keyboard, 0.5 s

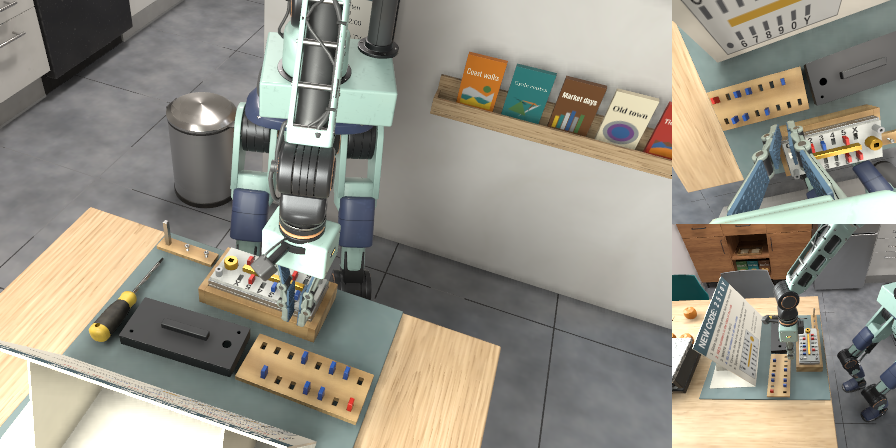R 6 761 614, 0 100 1, -94 0 34, 13. Base. Camera 864, 6 68 73, 100 -9 0

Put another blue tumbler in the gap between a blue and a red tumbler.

> d16 f49 s29
